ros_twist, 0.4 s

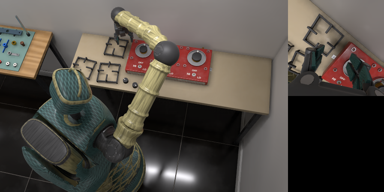R 623 232 951, 0 -1 -100, 74 -67 0, 75. Base. Camera -60 -636 2482, 27 31 -91, 63 -77 -8

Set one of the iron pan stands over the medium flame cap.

twist: {linear: {x: -0.057, y: 0.128, z: -0.081}, angular: {x: -0.01, y: -0.01, z: 0.76}}
gripper: {position: 0.075}
cmd_vel: {linear: {x: 0.000, y: 0.000}, angular: {z: 0.000}}
